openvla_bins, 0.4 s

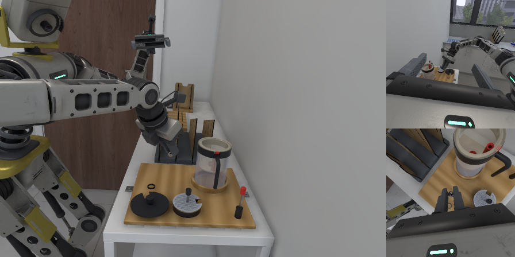R -60 58 666, 25 65 72, 80 29 -53, 14. L -147 -297 845, 22 43 -88, -98 13 -18, 110. Base. Camera 411, 10 -93 -35

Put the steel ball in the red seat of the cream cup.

184 93 133 91 114 152 16 128 128 128 128 128 128 255 128 128 128
